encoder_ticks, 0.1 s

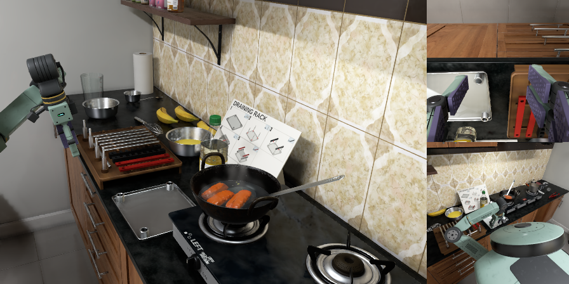R joints -38 112 48 123 59 110 83, 513 -155 193, 21 0 -98, -1 100 0, 70. Torso joints 571. Base. Camera 364 -1333 699, 43 81 -39, 89 -46 4
1614,3327,2597,3446,2724,3297,2994,70,571,0,0,2048

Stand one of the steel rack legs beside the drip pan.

1483,3305,2605,3486,2803,3260,3113,40,571,0,0,2048
